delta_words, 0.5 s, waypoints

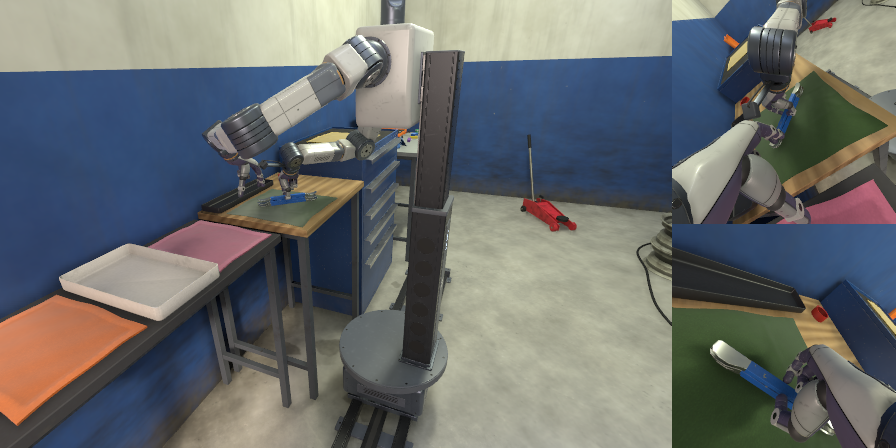R -212 481 1332, 0 100 0, -32 0 95, 8, tips 17 30 107, 18 62 108, 7 45 64, -10 43 56, -22 41 51. L -302 376 1151, 0 100 0, -39 0 -92, 96, tips 15 12 123, 23 -106 124, 6 -106 125, -10 -40 66, -21 -39 60. Base. Camera 1343, -1 41 91, 100 3 0

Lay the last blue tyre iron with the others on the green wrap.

R down 2 close 4t500501500i500499500m500500500r500500500l501500501 L right 0 close 17t500489501i500515501m500512500r500500500l500501501 B500500500
